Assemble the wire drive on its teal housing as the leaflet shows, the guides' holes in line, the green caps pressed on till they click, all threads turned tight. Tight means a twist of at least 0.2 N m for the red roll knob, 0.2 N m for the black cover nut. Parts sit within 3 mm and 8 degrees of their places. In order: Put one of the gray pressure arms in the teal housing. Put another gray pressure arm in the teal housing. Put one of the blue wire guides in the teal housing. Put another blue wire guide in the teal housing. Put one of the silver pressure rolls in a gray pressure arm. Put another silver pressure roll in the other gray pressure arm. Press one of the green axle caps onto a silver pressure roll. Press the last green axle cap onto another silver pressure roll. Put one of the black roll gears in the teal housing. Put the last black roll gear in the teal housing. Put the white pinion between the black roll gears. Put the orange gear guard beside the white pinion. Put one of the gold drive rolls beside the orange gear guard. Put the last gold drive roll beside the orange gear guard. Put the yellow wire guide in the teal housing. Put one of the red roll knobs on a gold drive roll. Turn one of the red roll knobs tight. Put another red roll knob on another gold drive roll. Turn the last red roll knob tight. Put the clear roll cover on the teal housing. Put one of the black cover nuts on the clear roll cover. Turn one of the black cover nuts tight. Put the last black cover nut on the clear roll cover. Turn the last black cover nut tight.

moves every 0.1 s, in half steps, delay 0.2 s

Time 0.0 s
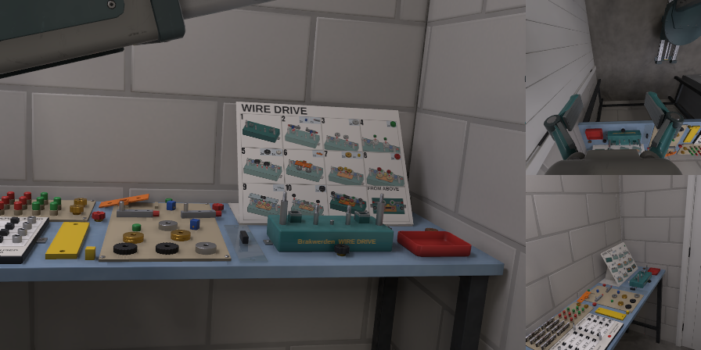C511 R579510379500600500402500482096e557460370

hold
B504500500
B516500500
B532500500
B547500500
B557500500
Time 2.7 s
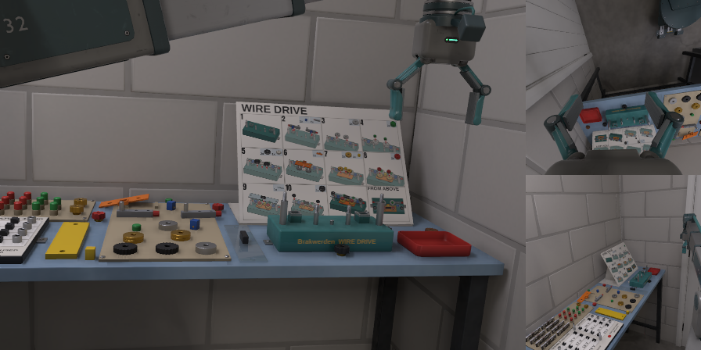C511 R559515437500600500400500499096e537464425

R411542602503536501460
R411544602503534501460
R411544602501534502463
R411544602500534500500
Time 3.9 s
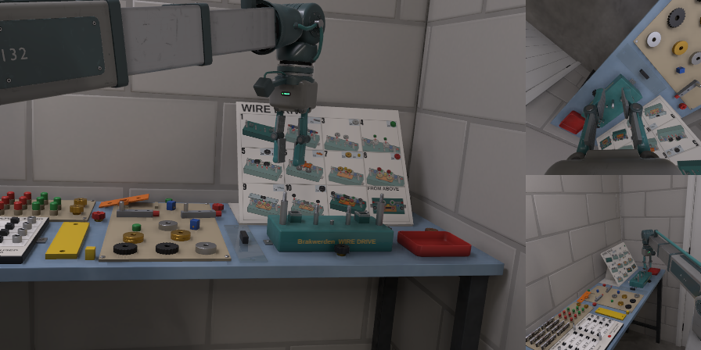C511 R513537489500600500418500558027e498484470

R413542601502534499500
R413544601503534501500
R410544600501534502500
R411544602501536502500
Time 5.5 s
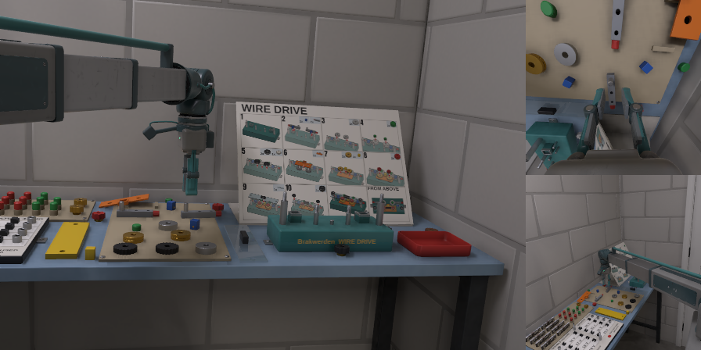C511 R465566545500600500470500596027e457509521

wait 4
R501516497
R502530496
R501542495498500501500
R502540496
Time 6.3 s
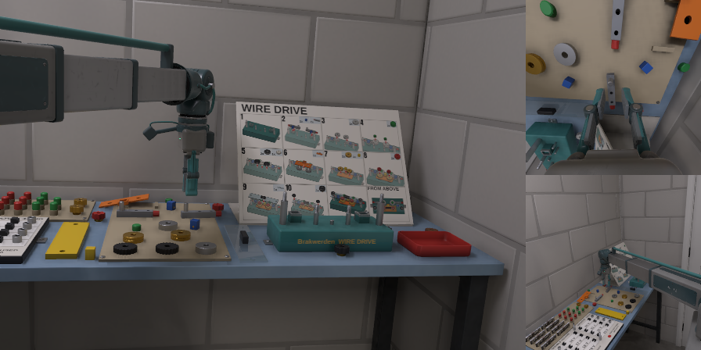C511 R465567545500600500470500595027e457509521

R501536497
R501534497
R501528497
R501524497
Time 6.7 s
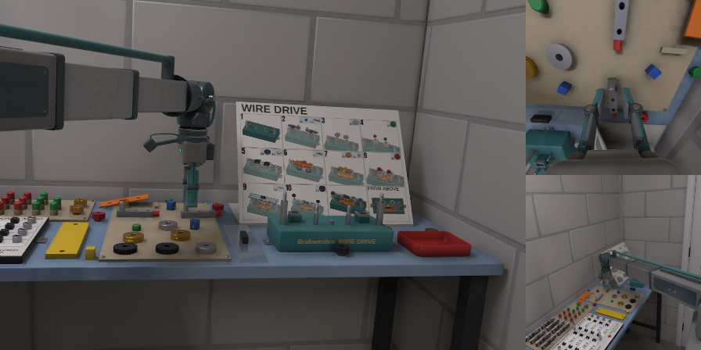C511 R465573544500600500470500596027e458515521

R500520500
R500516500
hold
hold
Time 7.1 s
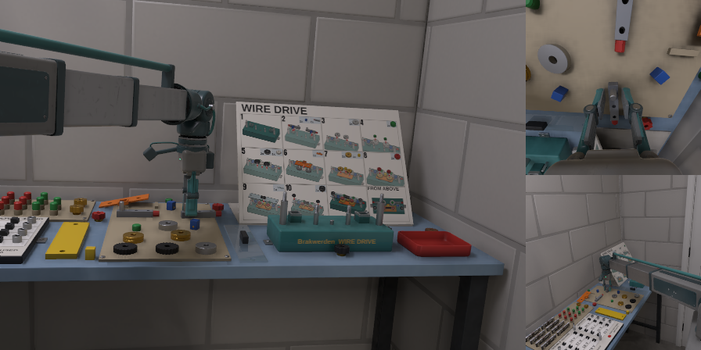C511 R465578544500600500470500596027e458519520

hold
R500500500500500500482
hold
hold
hold
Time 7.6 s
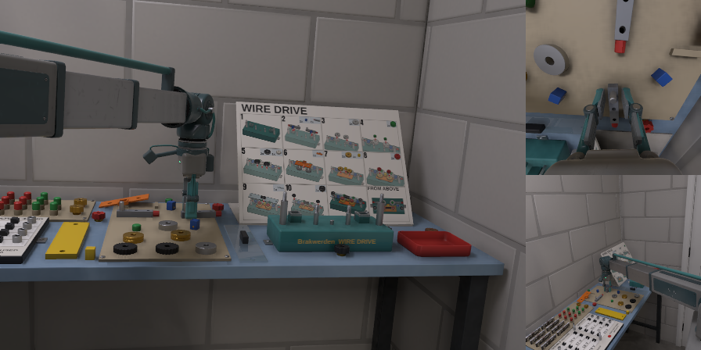C511 R465579544500600500470500596027e458520520

hold
hold
hold
R500500500500500500493
hold
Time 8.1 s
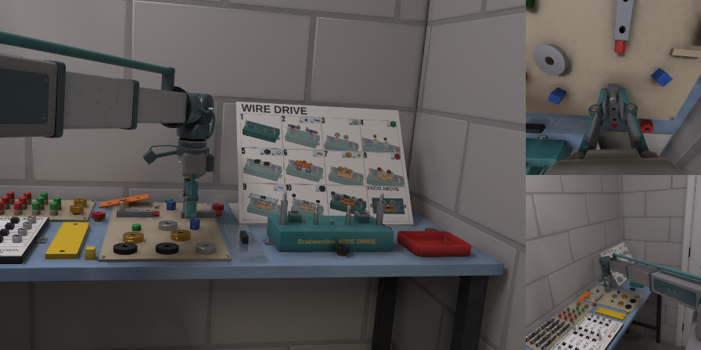C511 R465579544500600500470500596016e458520520

hold
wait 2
R501482497
R501464490
R506440466
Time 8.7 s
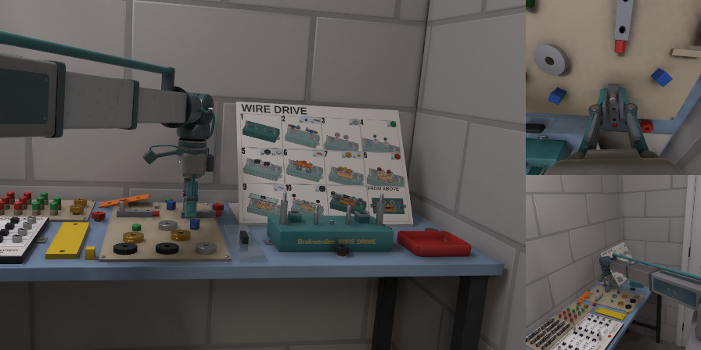C511 R465579544500600500470500596015e458520520

R511432443500496500500
R521434432500476500500
R531448434500450500500
R543462447500426500500
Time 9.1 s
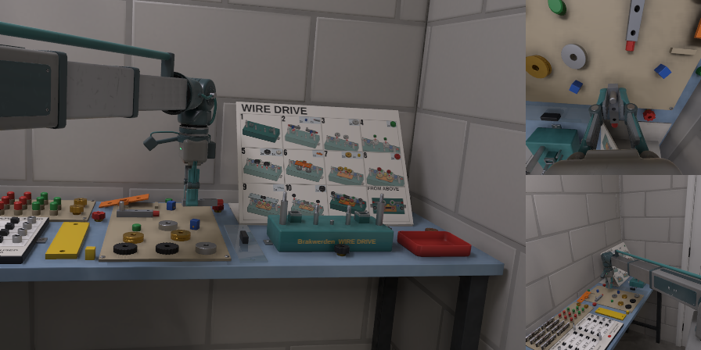C511 R467568536500600500467500594015e459511513

R552472458499412498500
R558478469499406498500
R562482476499404498500
R565484481500404500500
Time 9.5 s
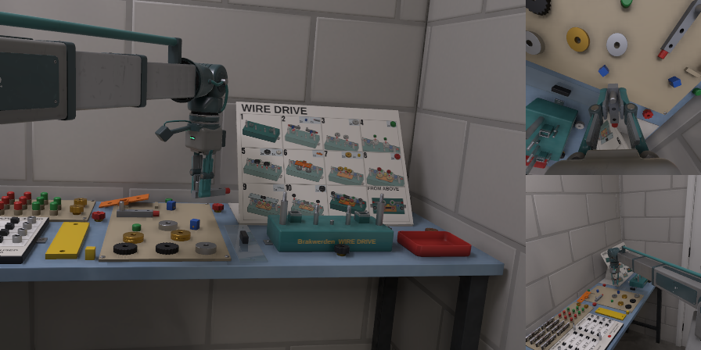C511 R474563529500600500433500574015e464507506

R567486484500404500500
R568488486500406500500
R568490486500406500500
R569490488500404500500
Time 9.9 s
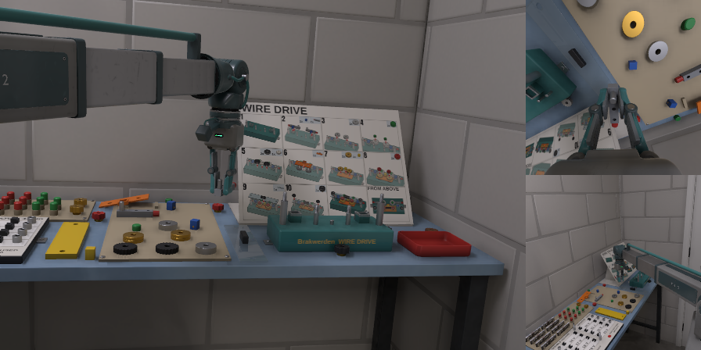C511 R485560525500600500404500526015e473504503

R567490489499404498500
R568490490499404498500
R568492490499404498500
R569492492500404500500
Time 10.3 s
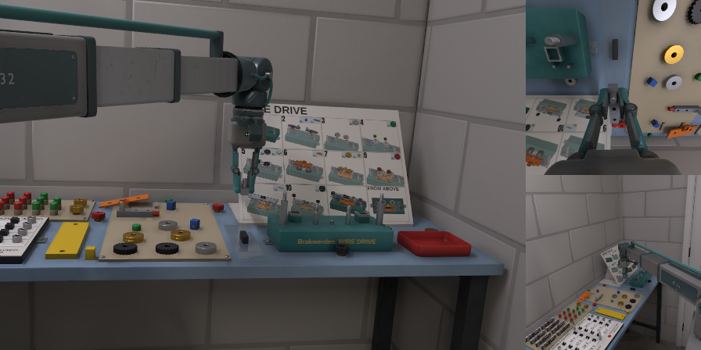C511 R497558523500600500404500471015e483503501

R569492492500404500500
R569492492500404500500
R569494492500404500500
R569496492500404500500
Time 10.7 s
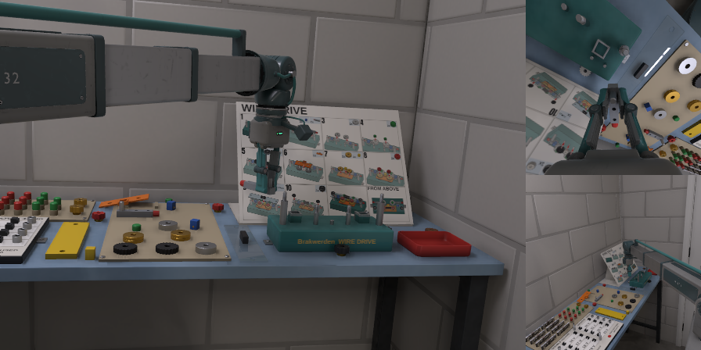C511 R510557522500600500440500420015e496501501

R569498492500406500500
R563502493500412500500
R558506492500422500500
R543514494500444500500
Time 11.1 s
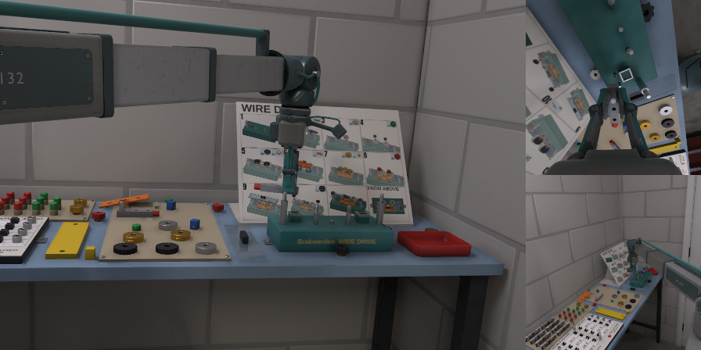C511 R522557520500600500492500400015e507501500

R529520495
R517520497499488498500
hold
hold
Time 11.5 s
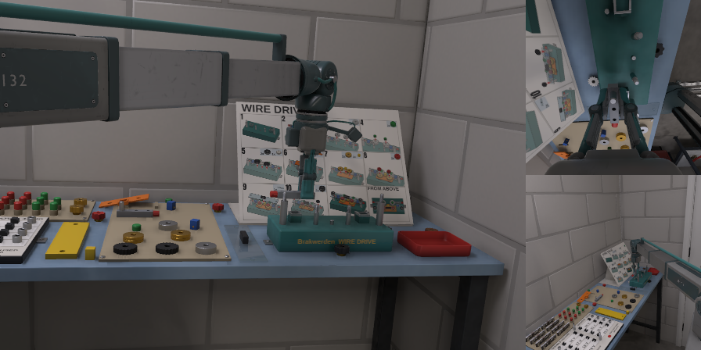C511 R528559519500600500516500401015e512502499

R498500501
hold
hold
R500500500501500502500
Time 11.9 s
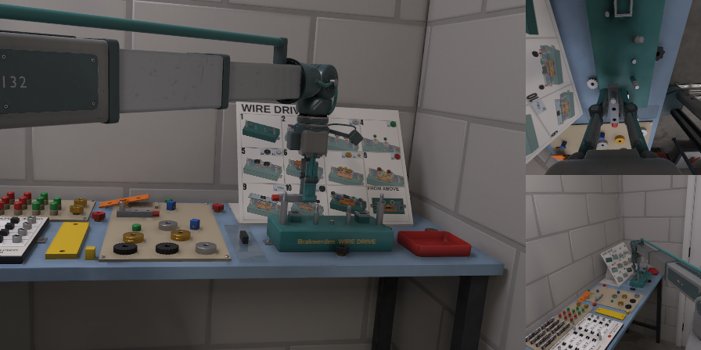C511 R528560519501600499517499401015e513504500

hold
hold
hold
R500500500
R500504500
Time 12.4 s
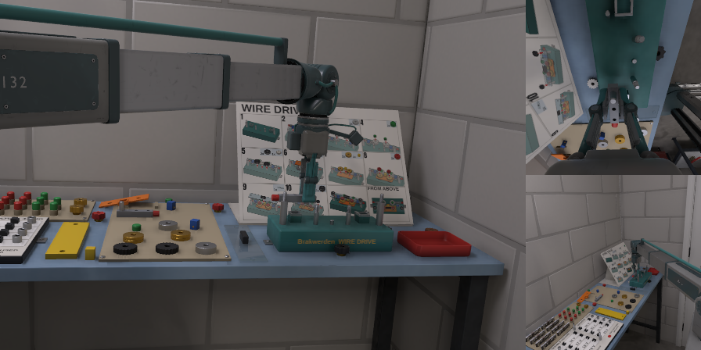C511 R528560519500600500517500401015e513504499

R503510501500498500500
R503512501
R503514501
R501512502
R500514500
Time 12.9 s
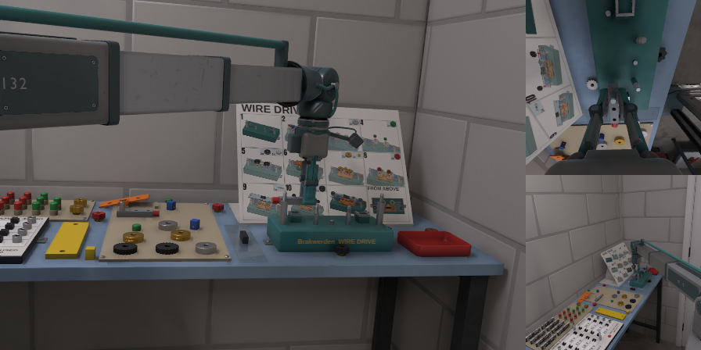C511 R528562520500600500518500402015e513505500

R500514500
R500514500
R500514500
R500514500
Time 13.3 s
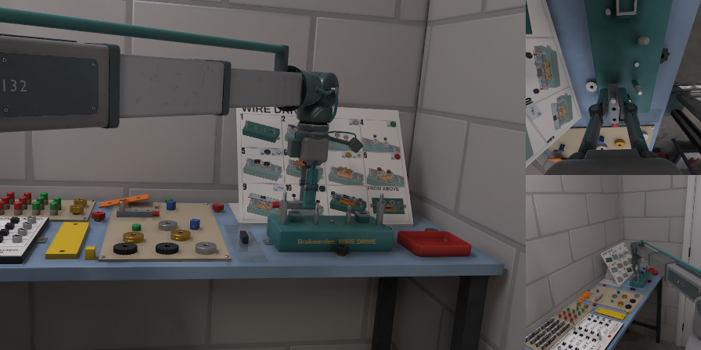C511 R528564520500600500518500402015e513508500

R500514500
R500516500
R500520500
R499516498
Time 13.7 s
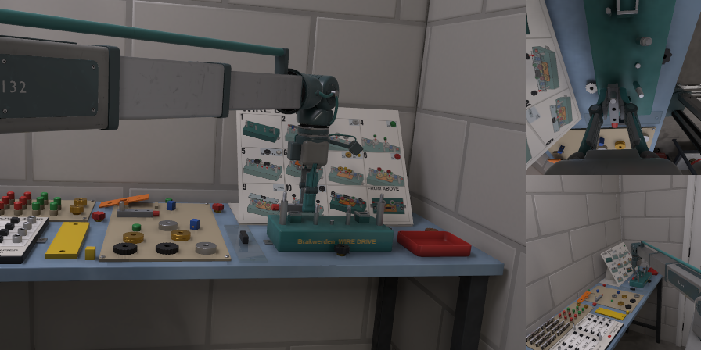C511 R529566520500600500518500402015e514508500

R499512498
R499512498
hold
R499504498
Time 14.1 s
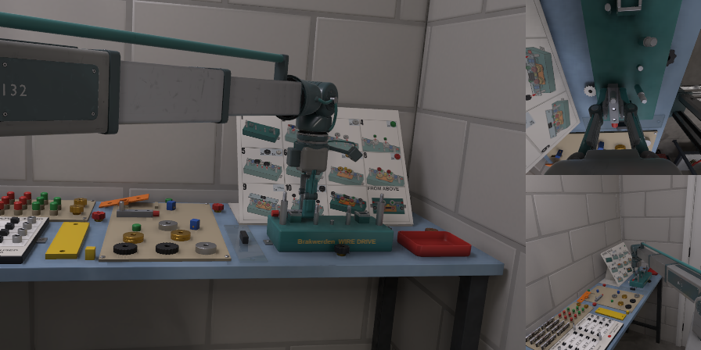C511 R529569520500600500518500402015e513512500

hold
hold
R500500500500500500500
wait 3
R500500500500500500510
R500500500500500500507
hold
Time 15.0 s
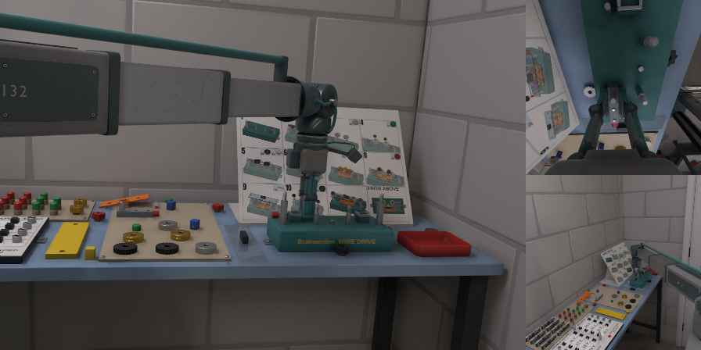C511 R529569520501600500518500402015e513512500

hold
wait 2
R500482500
R497464499498498501505
R482434501
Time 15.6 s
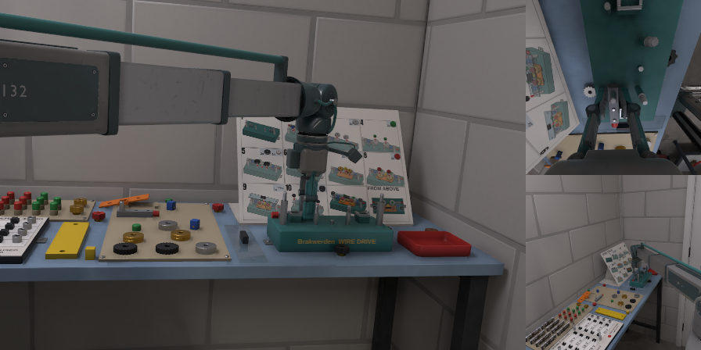C511 R529569520501600500518500402023e513512500

R459418505
R425424514
R395444519
R374476522
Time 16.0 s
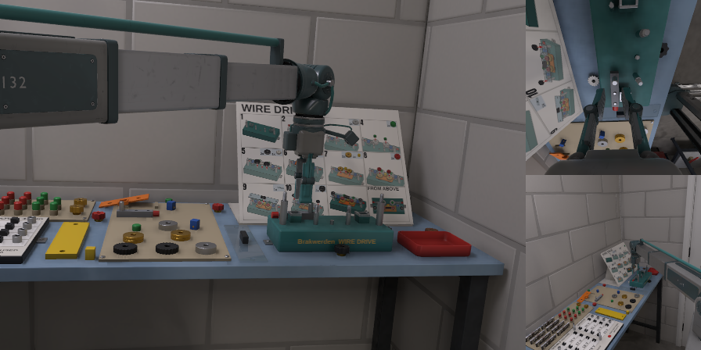C511 R525558520500600500518500402028e511504500

R366494524
R362508525
R362512525
R362514525
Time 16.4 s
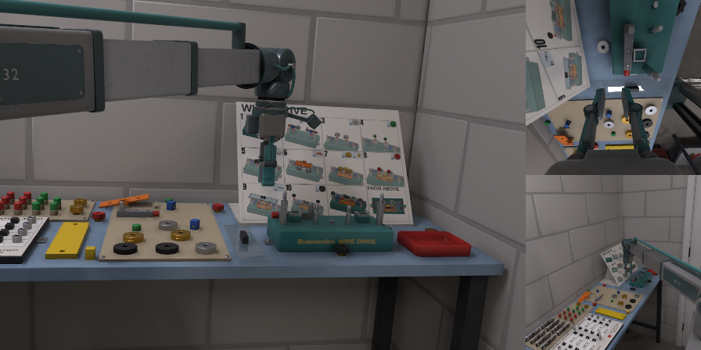C511 R501554525500600499519499402028e488498503

R364514525
R364514525
R364514525
R362514525
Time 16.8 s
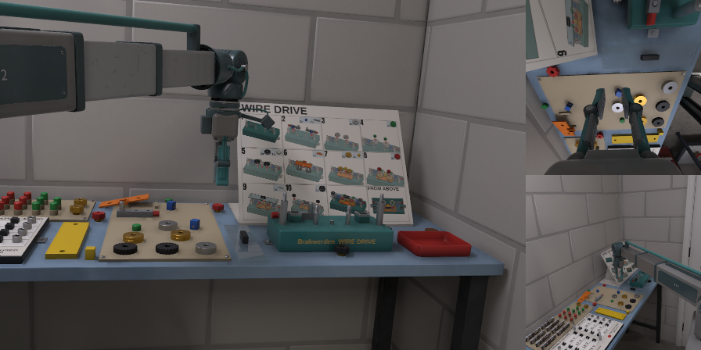C511 R480556528501600499518499402028e472500505

R362514525
R363516526
R366518524
R375522524
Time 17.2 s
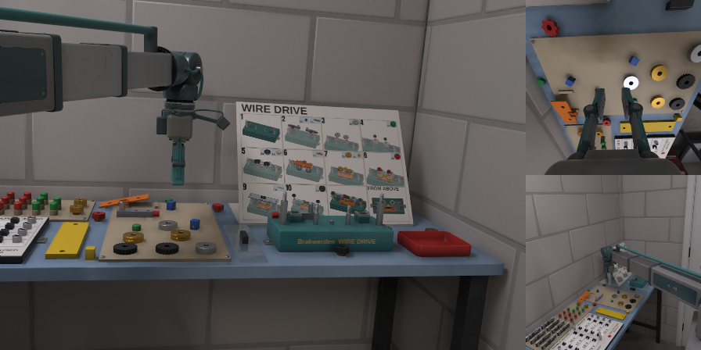C511 R454559533501600499518499402028e447503510

R389526520
R420530514
R449532508
R477524504
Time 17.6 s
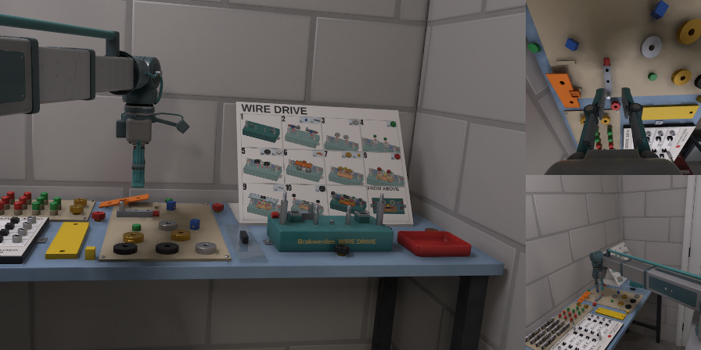C511 R436562537501600499518499402028e433505512

R492514502
R498506501
hold
hold
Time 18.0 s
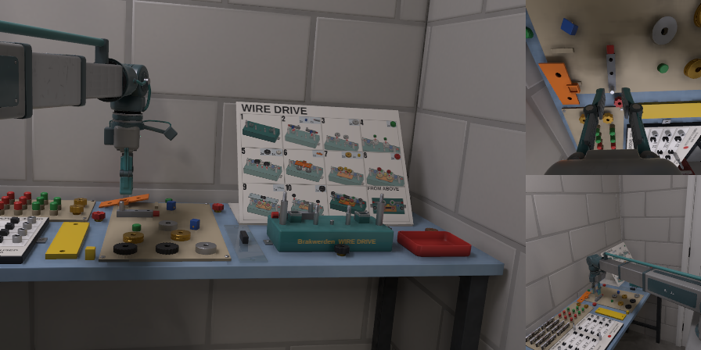C511 R431566538500600499518499402028e427509513

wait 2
R500514500
R501530502
R501540502
R501540502
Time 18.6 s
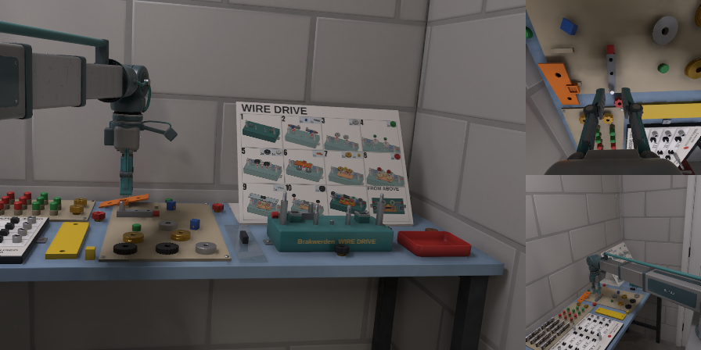C511 R431567538500600500518499402028e427510513

R500536500
R498534501502502499500
R498530501
R500526500
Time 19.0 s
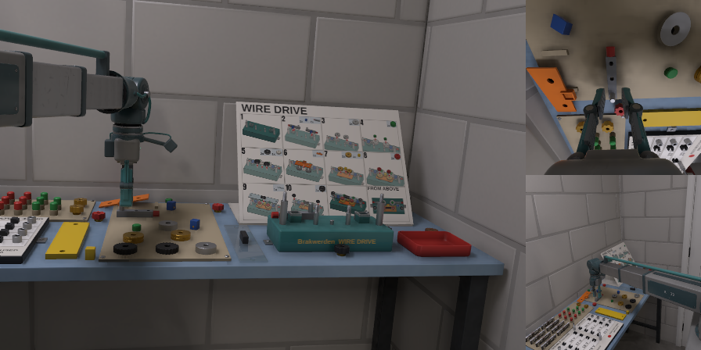C511 R431573538500600499518499402028e428515513

R500520500
R500516500
hold
R500504500
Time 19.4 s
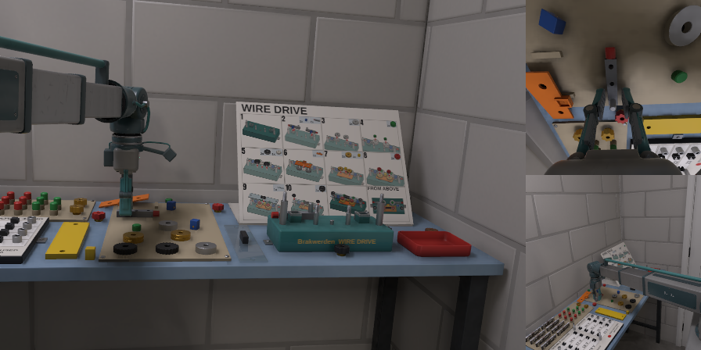C511 R431578538500600500518500402028e427520513

hold
R500500500500500500482
hold
hold
hold
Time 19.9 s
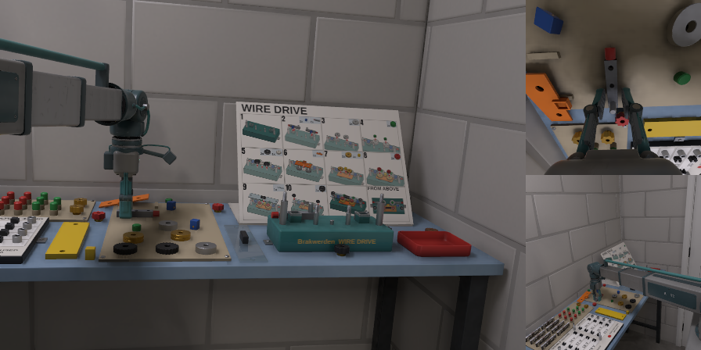C511 R431579538500600500518500402028e427521513

hold
hold
hold
R500500500500500500493
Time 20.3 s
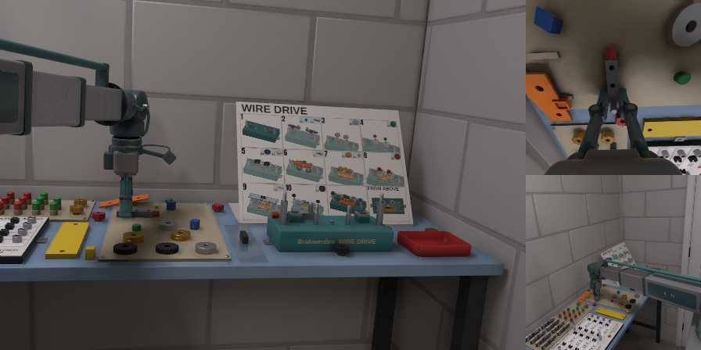C511 R431579538500600500518500402016e427521513

hold
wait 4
R504482500
R511464498
R533442497
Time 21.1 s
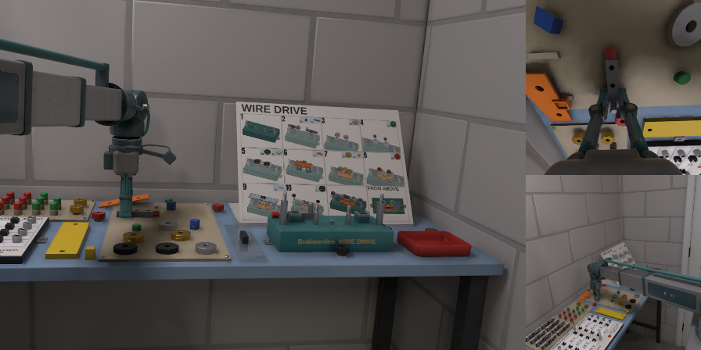C511 R431579538500600500518500402015e427521513

R559436491
R591440489
R612454486
R627468484
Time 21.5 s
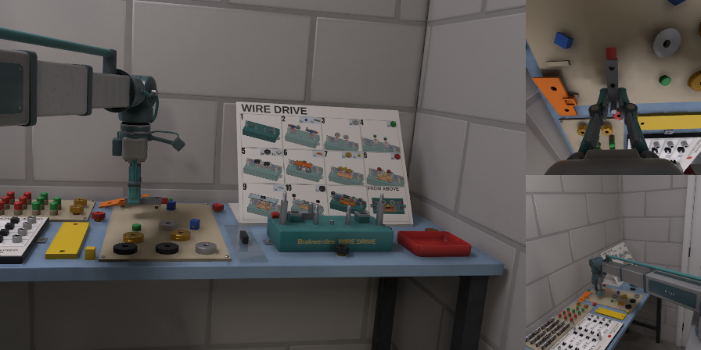C511 R438570537500600500518500402015e431514513

R632476484
R634482485
R634484485
R634484485
